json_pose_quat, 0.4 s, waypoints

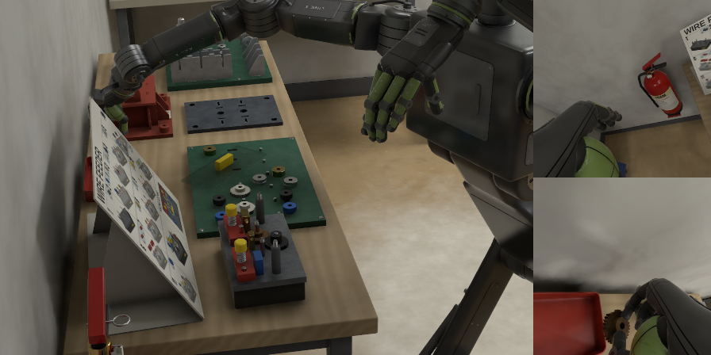R 505 -674 942, -15 -6 -99, 45 -90 -1, 8, tips 18 31 107, 18 62 108, 6 45 63, -10 43 56, -22 42 51. L 403 209 1279, 0 0 -100, -100 0 0, 96, tips 15 12 123, 21 -106 124, 4 -106 125, -13 -107 122, -28 -104 102. Base. Camera 1109 1028 1766, -45 -76 -47, -85 53 -4
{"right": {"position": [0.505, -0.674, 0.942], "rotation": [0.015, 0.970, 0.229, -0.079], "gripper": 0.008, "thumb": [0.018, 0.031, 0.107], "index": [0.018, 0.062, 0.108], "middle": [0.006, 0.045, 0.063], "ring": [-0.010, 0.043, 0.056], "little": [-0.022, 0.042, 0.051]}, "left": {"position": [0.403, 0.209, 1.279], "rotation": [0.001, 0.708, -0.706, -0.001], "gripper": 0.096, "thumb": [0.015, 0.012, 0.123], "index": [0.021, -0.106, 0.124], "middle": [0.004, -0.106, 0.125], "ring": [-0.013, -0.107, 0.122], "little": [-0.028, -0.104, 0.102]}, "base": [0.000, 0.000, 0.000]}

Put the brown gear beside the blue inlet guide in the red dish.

{"right": {"position": [0.527, -0.671, 0.904], "rotation": [0.016, 0.971, 0.227, -0.075], "gripper": 0.000, "thumb": [0.018, 0.035, 0.105], "index": [0.019, 0.056, 0.105], "little": [-0.022, 0.042, 0.052]}, "left": {"rotation": [0.001, 0.708, -0.706, 0.000]}}
